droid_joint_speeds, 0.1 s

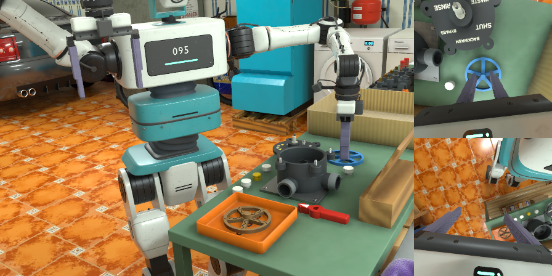R joints -9 132 45 121 -39 91 -128, 290 -234 308, 0 0 -100, 0 100 0, 128. L joints 104 82 -115 114 87 -79 80, 373 406 22, 0 0 -100, -74 68 0, 38. Torso joints 360. Camera 1325 -416 528, -87 35 -34, 40 91 -7

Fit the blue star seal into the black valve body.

[0.00, 0.00, 0.00, 0.00, 0.00, 0.00, 0.00, 0.00, 0.00, 0.00, 0.00, 0.00, 0.00, 0.00, 0.00, 1.00, 0.000]
